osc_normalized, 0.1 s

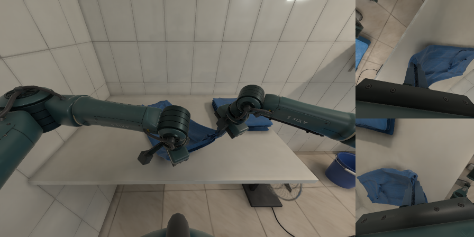R 505 -169 948, 36 13 -92, -82 -42 -38, 4. L 403 20 945, 37 6 -93, 83 42 36, 5. Base. Head 0 36. Camera 117 0 1302, 81 0 -59, 0 -100 0

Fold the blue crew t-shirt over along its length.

[-0.037, -0.002, 0.032, -0.004, -0.011, -0.023, 0.92, -0.029, 0.006, 0.030, 0.000, 0.000, 0.000, 0.90, 0.000, 0.000, 0.000, 0.000, 0.000]
